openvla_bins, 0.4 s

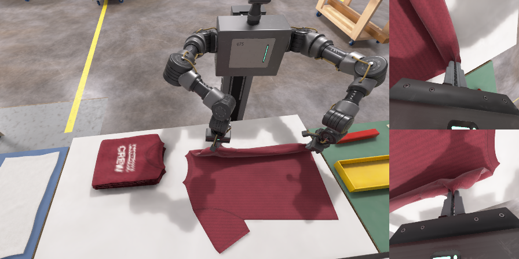R 110 77 988, 3 51 86, -99 -8 8, 4. L 599 87 1040, 3 34 94, 50 -82 28, 3. Base. Camera 956, -3 -61 -79

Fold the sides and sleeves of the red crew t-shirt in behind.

128 135 138 136 127 127 3 128 131 131 129 129 127 1 128 128 128
